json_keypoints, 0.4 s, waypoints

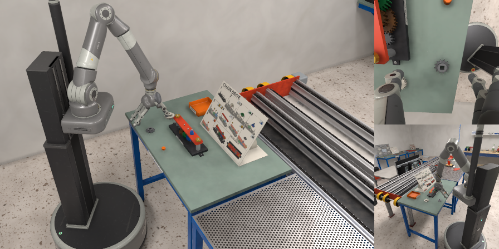R 355 215 90, 0 0 -100, -84 -54 0, 152, tips 0 -91 176, 30 125 157, 0 88 178, -30 122 159. Base. Camera 704 -1501 1352, -7 80 -60, 100 9 0
{"arm": {"points": [354.4, 214.9, 209.6, 427.4, 261.4, 89.9, 282.2, 168.8, 89.3], "thumb": [0.0, -90.9, 176.3], "index": [30.3, 124.9, 156.7], "middle": [0.0, 87.8, 178.2], "ring": [-30.3, 122.1, 159.4]}, "base": [0.0, 0.0, 0.000]}

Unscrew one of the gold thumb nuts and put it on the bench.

{"arm": {"points": [379.2, 222.8, 229.0, 442.5, 254.2, 109.2, 316.5, 192.1, 108.7], "thumb": [0.0, -74.1, 176.4], "index": [30.3, 125.3, 157.0], "middle": [0.0, 67.2, 178.3], "ring": [-30.3, 124.2, 157.2]}}
